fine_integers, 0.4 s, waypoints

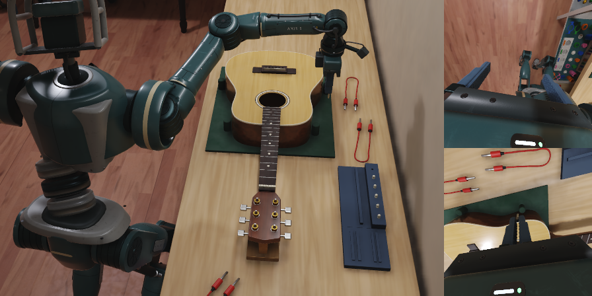R 381 -615 173, -1 -1 -100, -98 -18 1, 6. L 308 281 344, 0 0 -100, 0 -100 0, 110. Base. Camera -1027 -720 1119, 73 23 -65, 28 -96 -2
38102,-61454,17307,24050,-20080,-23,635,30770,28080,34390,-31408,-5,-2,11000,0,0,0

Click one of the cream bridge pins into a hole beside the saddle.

48523,-51233,17661,24088,-20088,-34,0,30765,28092,34386,-31416,-11,-3,11000,6,-17,4
